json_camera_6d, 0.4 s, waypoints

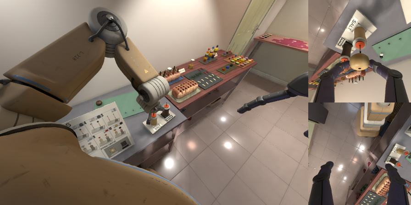R 324 49 277, 0 67 74, -87 -37 33, 126, tips 0 -74 146, 0 74 147. L -1 36 603, 9 17 98, -99 -12 11, 43, tips 0 30 146, 0 -30 146. Base. Head 30 48. Camera 678, 0 -67 -75
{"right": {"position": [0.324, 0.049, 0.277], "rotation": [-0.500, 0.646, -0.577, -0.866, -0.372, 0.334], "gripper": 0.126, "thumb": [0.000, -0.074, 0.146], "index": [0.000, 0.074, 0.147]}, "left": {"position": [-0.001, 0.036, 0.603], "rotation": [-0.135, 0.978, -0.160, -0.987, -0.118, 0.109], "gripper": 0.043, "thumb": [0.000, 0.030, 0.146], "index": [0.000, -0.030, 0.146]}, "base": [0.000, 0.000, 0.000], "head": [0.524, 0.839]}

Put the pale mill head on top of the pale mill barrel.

{"right": {"position": [0.324, 0.048, 0.277], "rotation": [-0.500, 0.645, -0.578, -0.866, -0.371, 0.335], "gripper": 0.126, "thumb": [0.000, -0.074, 0.146], "index": [0.000, 0.074, 0.147]}, "left": {"position": [-0.002, 0.037, 0.606], "rotation": [-0.134, 0.978, -0.160, -0.987, -0.118, 0.109], "gripper": 0.029, "thumb": [0.000, 0.019, 0.143], "index": [0.000, -0.014, 0.142]}, "base": [0.000, 0.000, 0.000], "head": [0.523, 0.839]}
